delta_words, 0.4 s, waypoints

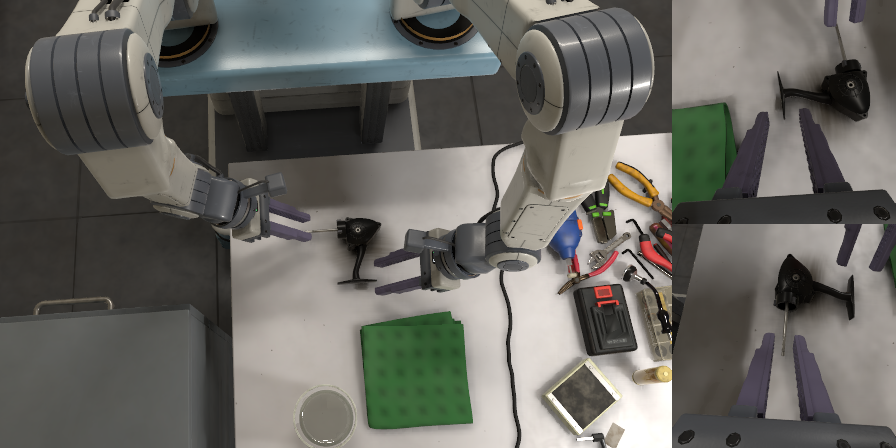R -53 938 294, 59 81 5, 8 0 -100, 20. L 73 941 215, -61 80 -1, -1 0 100, 32. Camera 980, 0 95 30, 100 0 0

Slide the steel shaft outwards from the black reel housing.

R right 15 down 21 away 1 tipaway 0 L left 15 down 20 tipaway 0 close 12
